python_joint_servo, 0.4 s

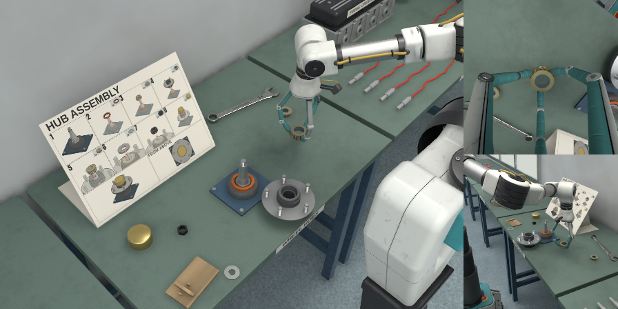R joints 60 63 -80 107 71 -78 -45, 517 -359 73, 0 0 -100, 0 100 0, 43, tips 0 -25 199, 26 14 199, -26 14 199. Torso joints 479. Base. Camera -103 490 1043, 51 -48 -72, -68 -73 0
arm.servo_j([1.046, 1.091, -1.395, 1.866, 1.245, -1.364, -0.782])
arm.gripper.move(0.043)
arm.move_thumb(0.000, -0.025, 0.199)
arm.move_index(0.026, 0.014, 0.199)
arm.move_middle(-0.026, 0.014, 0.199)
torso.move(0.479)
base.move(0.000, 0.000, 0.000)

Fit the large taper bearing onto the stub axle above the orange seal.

arm.servo_j([1.114, 0.935, -1.364, 2.006, 1.252, -1.536, -0.522])
arm.gripper.move(0.029)
arm.move_thumb(0.000, -0.009, 0.194)
arm.move_index(0.000, 0.001, 0.191)
arm.move_middle(0.002, 0.001, 0.190)
